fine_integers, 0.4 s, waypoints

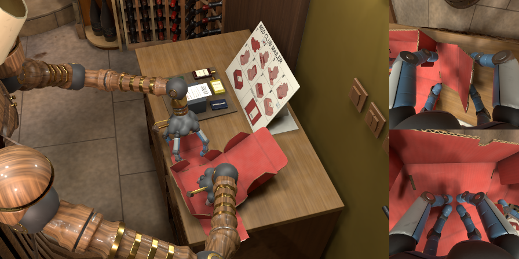R 646 -39 826, 5 40 -91, 69 64 32, 21, tips 0 -19 178, 21 0 179, 0 21 179, -21 0 179. L 622 162 841, 1 -31 -95, -71 67 -23, 107, tips 0 65 179, 65 0 179, 0 -62 179, -65 0 179. Base. Camera 224 -901 2329, 24 59 -77, 93 -38 0
64575,-3939,82648,-11303,-27513,-6059,2050,0,-1909,17806,2083,-11,17892,3,2101,17895,-2102,35,17866,62198,16245,84099,11475,-27720,4475,10704,0,6461,17860,6452,49,17882,22,-6202,17854,-6516,17,17871,0,0,0

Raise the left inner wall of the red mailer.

64494,-3813,81743,-11274,-27474,-6134,3712,0,-3502,18539,2155,-10,17845,3,2177,17845,-2102,61,17887,62346,11572,83871,11466,-27694,4213,11439,0,6437,17858,6545,-20,17882,22,-7002,17954,-6449,-3,17840,5,-11,-8
